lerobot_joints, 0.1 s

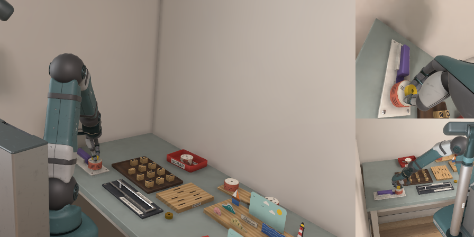R joints -36 12 124 6 -13, 455 295 861, 10 -10 -99, 69 73 0, 18, tips 11 28 124, 16 63 125, 2 60 125. Torso joints 492. Camera -602 -905 1589, 76 57 -33, 62 -78 8
{"j1.pos": -35.9, "j2.pos": 12.0, "j3.pos": 124.3, "j4.pos": 6.1, "j5.pos": -13.4, "grip.pos": 19, "thumb_x.pos": 11.4, "thumb_y.pos": 28.3, "thumb_z.pos": 124.0, "index_x.pos": 16.2, "index_y.pos": 62.6, "index_z.pos": 124.7, "middle_x.pos": 2.3, "middle_y.pos": 60.2, "middle_z.pos": 125.0, "t1.pos": 491.9}

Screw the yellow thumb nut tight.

{"j1.pos": -35.2, "j2.pos": 12.0, "j3.pos": 124.3, "j4.pos": 6.4, "j5.pos": -5.6, "grip.pos": 3, "thumb_x.pos": 19.7, "thumb_y.pos": 66.0, "thumb_z.pos": 106.8, "index_x.pos": 20.3, "index_y.pos": 37.3, "index_z.pos": 114.0, "middle_x.pos": 4.4, "middle_y.pos": 45.9, "middle_z.pos": 118.5, "t1.pos": 491.9}
